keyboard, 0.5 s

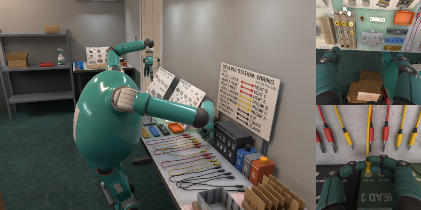R 308 694 1282, 7 100 2, -34 1 94, 4, tips 0 -12 129, 12 8 131, -12 10 130. L -59 397 1692, 0 100 0, 31 0 -95, 126, tips 0 75 145, 12 -74 147, -12 -74 147. Base. Camera 733, 0 34 94, 100 -1 0

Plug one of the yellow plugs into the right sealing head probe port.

R> d12 r1 w4 x4
